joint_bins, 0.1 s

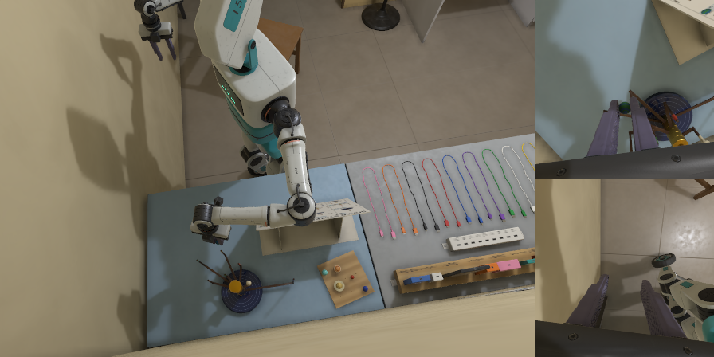R joints 85 110 -65 128 -76 105 -41, 240 -460 301, 0 0 -100, -87 49 0, 52. L joints 93 68 -95 102 -94 86 80, 457 383 195, 6 5 -100, -71 70 0, 18. Torso joints 399. Base. Camera 393 752 1395, -18 -37 -91, -85 53 -5

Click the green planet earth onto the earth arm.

128 128 128 128 128 128 128 103 139 134 117 134 111 126 135 0 128 128 128 128
